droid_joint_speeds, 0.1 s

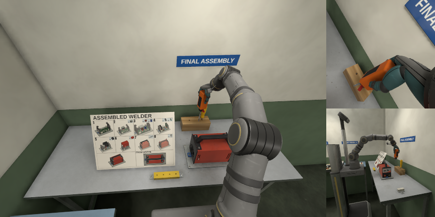R joints 29 32 17 63 11 56 -38, 609 -109 282, -1 -2 -100, 96 29 -2, 36, tips 17 16 104, 16 65 105, 3 65 106. Torso joints 583. Base. Camera 25 153 716, 77 -5 -64, -7 -100 0

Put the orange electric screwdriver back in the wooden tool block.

[-0.60, 0.38, -0.40, -0.43, -0.44, -0.17, 0.95, 0.74, 0.000, 0.000, 0.000, 0.000, 0.000, 0.000, 0.000, 0.000, 0.000, 0.000, 0.000, 0.000, 0.00]
